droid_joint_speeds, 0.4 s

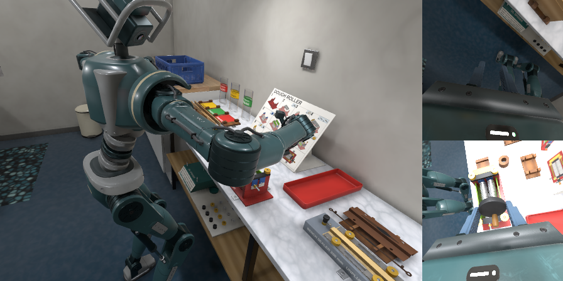R joints 87 100 -94 111 -53 69 -74, 348 -373 183, 17 62 -76, 96 -26 0, 56. L joints 91 96 -90 139 -89 91 -130, 272 350 175, 1 0 -100, 13 -99 0, 34. Torso joints 401. Base. Camera -242 -773 597, 57 67 -48, 77 -63 4

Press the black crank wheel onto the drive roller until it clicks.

[0.13, 0.14, -0.76, -0.93, 1.07, 0.54, -1.42, 0.58, -0.08, 0.00, 0.06, 0.00, -0.01, -0.02, 0.00, 0.69, 0.003, 0.000, 0.000, 0.000]
